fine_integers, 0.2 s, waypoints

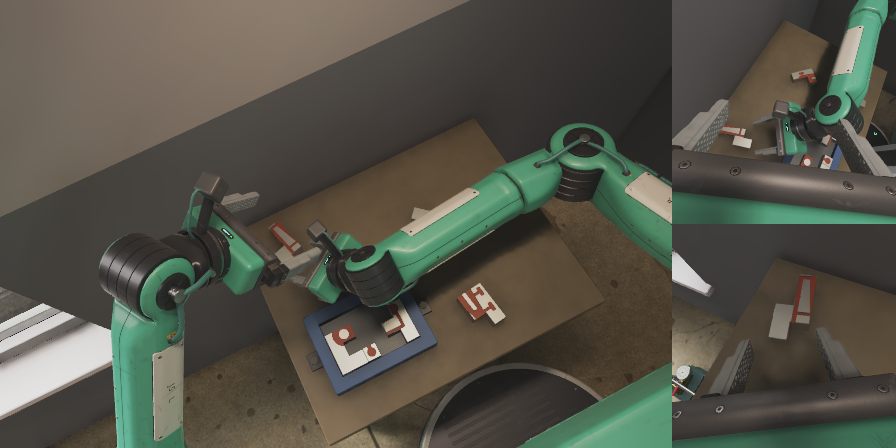R 566 280 74, 59 40 -70, 56 -83 0, 66. L 524 291 341, 25 -66 -70, -94 -34 -1, 110. Camera 224 278 981, 39 -8 -92, -43 -89 -10
56586,28025,7367,-25874,-7859,-10904,6558,52449,29135,34078,20918,-14727,8797,10988

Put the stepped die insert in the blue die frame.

60030,30302,7131,-27332,-4291,-11954,6558,52424,29070,34109,20826,-14756,8720,10988
